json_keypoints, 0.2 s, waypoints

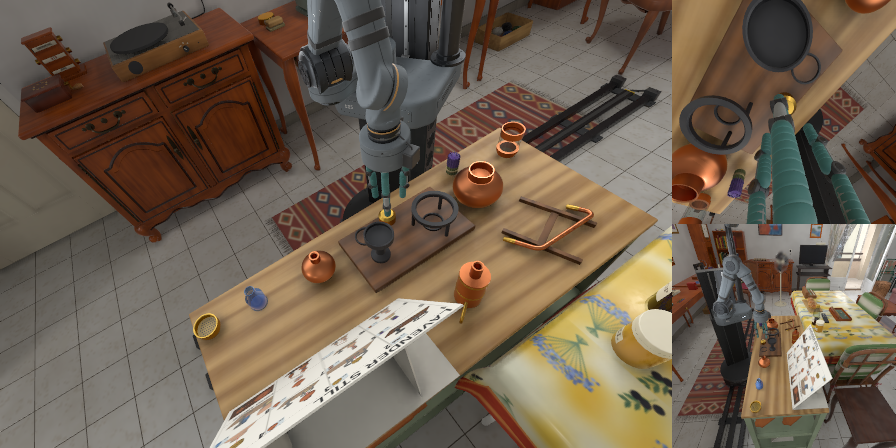R 353 176 100, 0 0 -100, 78 -63 0, 61. Base. Camera 828 414 722, -46 -41 -79, -49 86 -16
{"arm": {"points": [353.8, 175.5, 219.8, 321.9, 201.1, 100.0, 384.9, 150.3, 99.7]}, "base": [0.0, 0.0, 0.000]}

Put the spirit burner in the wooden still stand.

{"arm": {"points": [358.8, 171.4, 201.0, 338.6, 186.8, 81.2, 376.4, 155.8, 80.8]}}
